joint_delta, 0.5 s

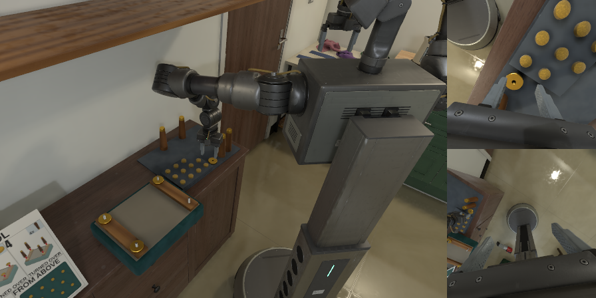R joints 160 8 -123 113 -40 55 -160, 381 -70 581, 0 0 -100, 0 -100 0, 110. L joints 77 56 -119 108 -53 -19 -69, 390 395 67, 0 0 -100, 44 90 0, 55. Torso joints 875. Base. Camera -652 525 970, 76 -14 -64, -14 -99 6

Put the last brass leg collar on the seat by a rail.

R500501500500500500500500 L465454504461522491497500 B500500500
